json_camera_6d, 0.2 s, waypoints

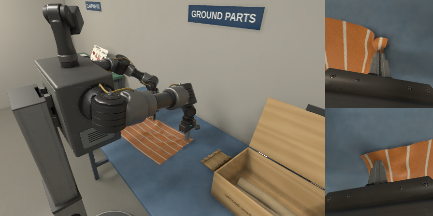R 155 188 1247, 1 87 50, -71 36 -61, 0. L -64 77 1461, 1 87 49, 78 -32 54, 2. Base. Camera 803, -1 -87 -49
{"right": {"position": [0.155, 0.188, 1.247], "rotation": [0.706, 0.348, -0.616, -0.708, 0.361, -0.607], "gripper": 0.000}, "left": {"position": [-0.064, 0.077, 1.461], "rotation": [-0.631, -0.377, 0.678, 0.776, -0.321, 0.543], "gripper": 0.002}, "base": [0.000, 0.000, 0.000]}

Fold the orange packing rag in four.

{"right": {"position": [0.155, 0.176, 1.243], "rotation": [0.707, 0.348, -0.616, -0.707, 0.360, -0.608], "gripper": 0.036}, "left": {"position": [-0.065, 0.080, 1.462], "rotation": [-0.631, -0.377, 0.678, 0.776, -0.317, 0.545], "gripper": 0.004}, "base": [0.000, 0.000, 0.000]}
